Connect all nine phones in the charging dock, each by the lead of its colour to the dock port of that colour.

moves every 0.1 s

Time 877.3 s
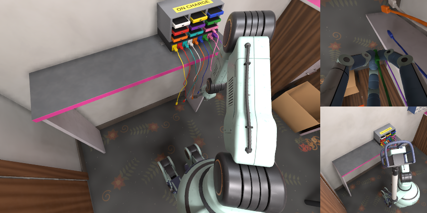C562 R574705384510593536511463592003t500495646i508511647m490506648e556564340 E475562

hold
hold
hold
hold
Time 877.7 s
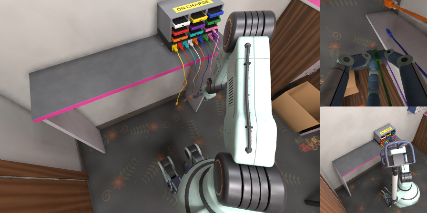C562 R574705384510593536511463592003t500495646i508511647m490506648e556564340 E475562

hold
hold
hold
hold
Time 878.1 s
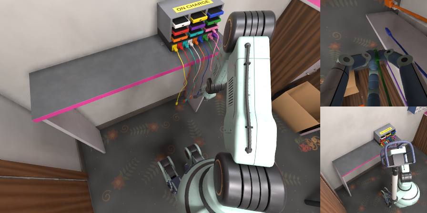C562 R574705384510593536511463592003t500495646i508511647m490506648e556564340 E475562

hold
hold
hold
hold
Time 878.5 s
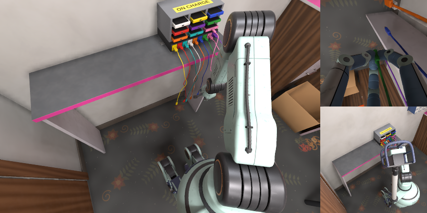C562 R574705384510593536511463592003t500495646i508511647m490506648e556564340 E475562

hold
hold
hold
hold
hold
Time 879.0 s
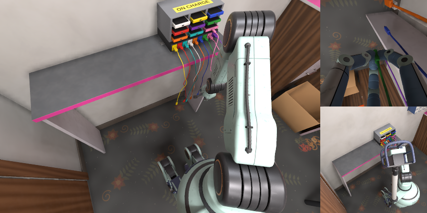C562 R574705384510593536511463592003t500495646i508511647m490506648e556564340 E475562

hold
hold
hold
R504473498496501498500
R509447496493502496500
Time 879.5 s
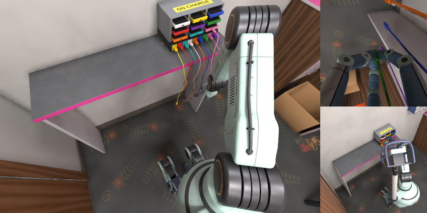C562 R575698383512594532511466594003t500495646i508511647m490506648e556560338 E475562

R508436496492502496500
R507437497491502497500
R506436499491502499500
R505436500492502501500
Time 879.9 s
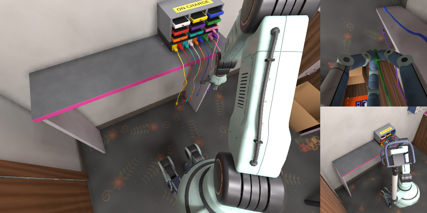C562 R578670381515597521513477597003t500495646i508511647m490506648e553539326 E475562

R502435501493502503500
R501435502494501505500
R501435502495500507500
R501436503496500507500
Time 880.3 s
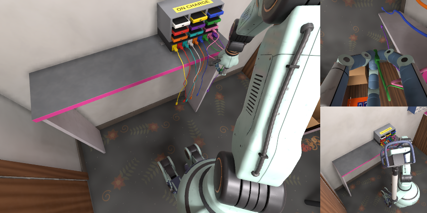C562 R578642381508599513515486598003t500495646i508511647m490506648e552526312 E475562

R500437505498500507500
R500436506499499508500
R500437507501497508500
R500438508503497507500
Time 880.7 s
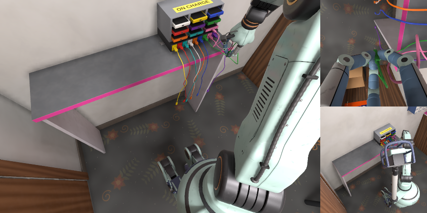C562 R578615384497599513513487598003t500495646i508511647m490506648e552519302 E475562

R499441506503497504500
R499447503502500503500
R500458502501510504500
R501469502500520505500
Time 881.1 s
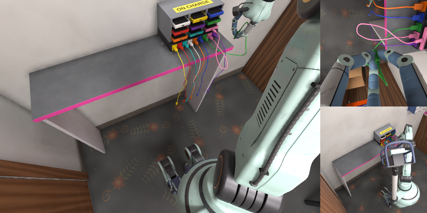C562 R577593385492598517523485596003t500495646i508511647m490506648e552515296 E475562

R501478502499530507500
R500485502499538510500
R501488502498541511500
R501489502497541511500
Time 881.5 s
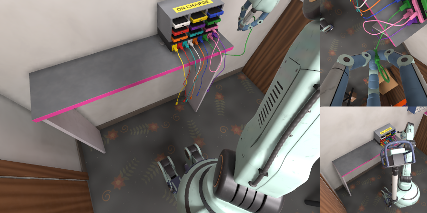C562 R578586386488597520572495569003t500495646i508511647m490506648e552514294 E475562

R500491502497540512500
R500491502497541512500
R501491502496541513500
R501491503495540513500
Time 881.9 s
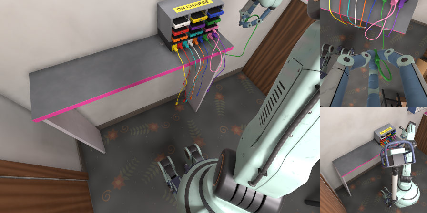C562 R577582387482596524598515514003t500495646i508511647m490506648e553514294 E475562

R501492503494540514500
R500492502494540514500
R500491502493539514500
R500490502493539515500
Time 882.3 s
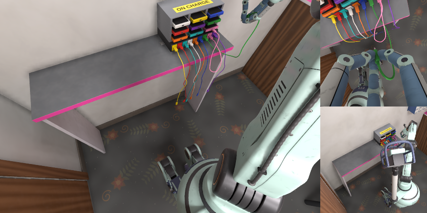C562 R577578388477594526583533456003t500495646i508511647m490506648e554514294 E475562

R501491503493539515500
R501490503492539515500
R501490503491539516500
R501490505491538516500
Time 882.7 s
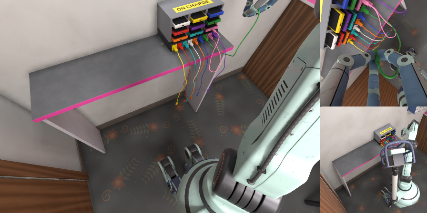C562 R578574389471591531534540415003t500495646i508511647m490506648e555514294 E475562

R500490509492535515500
R499495512494530514500
R499514512503518512500
R500534510513506510500
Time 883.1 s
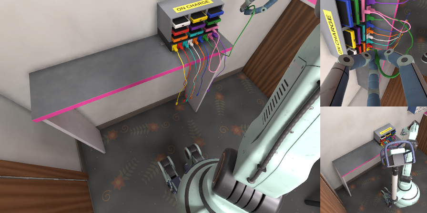C562 R577576394465585540495541409003t500495646i508511647m490506648e556515295 E475562

R501542507521501510500
R503542507525500511500
R506540507526500511500
R507537508525500511500
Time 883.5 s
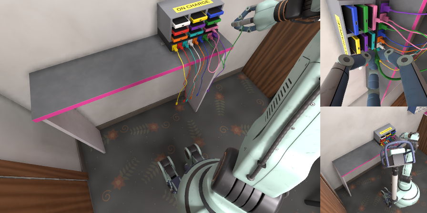C562 R578593399452558566485569429003t500495646i508511647m490506648e560516296 E475562

R501532517526501511500
R495526527526501512500
R489520535524501511500
R485514538520500509500
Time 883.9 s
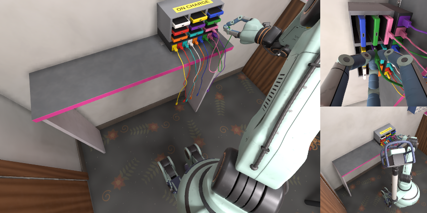C562 R575603412446522581472586458003t500495646i508511647m490506648e569527310 E475562

R484509532511500506500
R487507524504500502500
R492503513
hold
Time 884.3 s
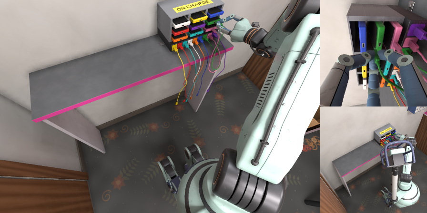C562 R571605420445515582469588463003t500495646i508511647m490506648e570535318 E475562

R500499500
hold
hold
R501503503500498499500
R502506505499495497500
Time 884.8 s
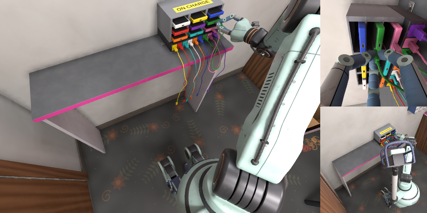C562 R571606421444516581471588462003t500495646i508511647m490506648e571535319 E475562

R502508505
R500507503
R498504503
R498502503
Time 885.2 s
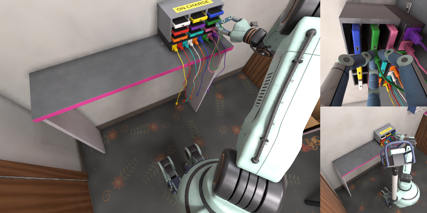C562 R571608423442517580473588461003t500495646i508511647m490506648e572538321 E475562

R498501503
R498501502
R497501502
R497501502
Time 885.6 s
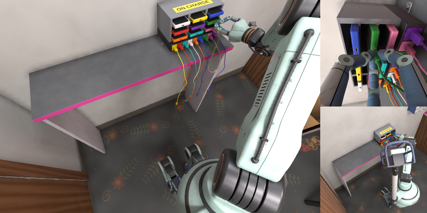C562 R570609424442517580473588461003t500495646i508511647m490506648e571539321 E475562

R497500501
R497500501
R497500501
R497500502
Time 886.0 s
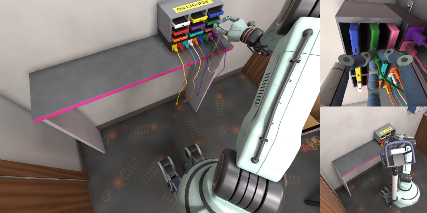C562 R569609424442517580473588461003t500496646i508511647m490506648e571539322 E475562

R498500502
R498500503
hold
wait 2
R498500503
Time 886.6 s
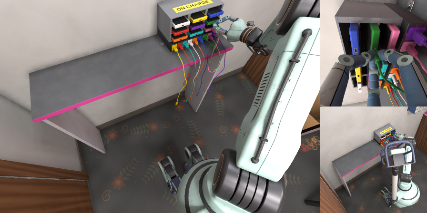C562 R568609425442518580473588461003t500496646i508511647m491506648e570539322 E475562

R497500505
R497499506
R496499507
R496500507m501498498
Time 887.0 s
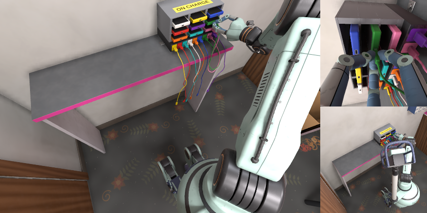C562 R568608426442518580473588461003t500496645i508511647m491506648e570539322 E475562

R497500505m502497497
Rm503496496
Rt500514491m505494495
Rm506492495
R498500502m508491496
R499500499
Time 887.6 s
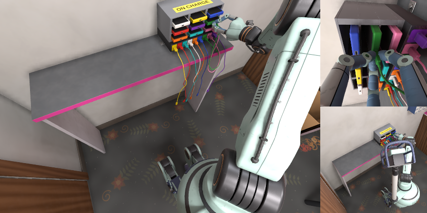C562 R568608426442518580473588461003t500497645i508512647m489505646e570539322 E475562

R500500498
hold
hold
Rt500498499i501497498m492504500
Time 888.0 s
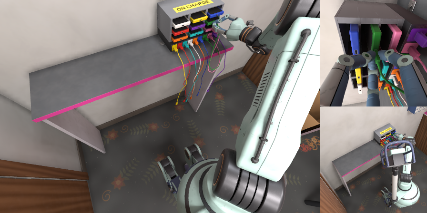C562 R568608426442517580473588461003t500496645i508512647m490505647e570539322 E475562

Rt500487498i510506499m490506499
Rm490506499
Rt500486498i510507498m494504500
Rt500491503i505500501m499501501
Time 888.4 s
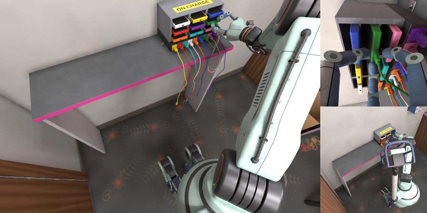C562 R568608426442517580473588461028t500481643i518518645m480510646e570539322 E475562

Rt500495504i501496501m502500501
Rt500499503i499494501m502500500
hold
Ri499497500
